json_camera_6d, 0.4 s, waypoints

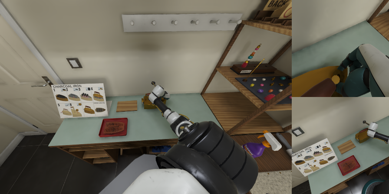R 158 12 926, -10 54 83, 87 -35 34, 10, tips 15 29 124, 15 64 125, 6 45 62, -10 43 56, -22 42 51. Base. Camera 761, 0 -70 -72
{"arm": {"position": [0.158, 0.012, 0.926], "rotation": [-0.477, -0.762, 0.438, 0.873, -0.352, 0.339], "gripper": 0.010, "thumb": [0.015, 0.029, 0.124], "index": [0.015, 0.064, 0.125], "middle": [0.006, 0.045, 0.062], "ring": [-0.010, 0.043, 0.056], "little": [-0.022, 0.042, 0.051]}, "base": [0.000, 0.000, 0.000]}

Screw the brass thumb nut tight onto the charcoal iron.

{"arm": {"position": [0.159, 0.012, 0.925], "rotation": [-0.485, -0.757, 0.438, 0.869, -0.357, 0.344], "gripper": 0.000, "thumb": [0.015, 0.033, 0.123], "index": [0.017, 0.059, 0.124], "middle": [0.006, 0.045, 0.062], "ring": [-0.010, 0.043, 0.055], "little": [-0.022, 0.042, 0.051]}, "base": [0.000, 0.000, 0.000]}
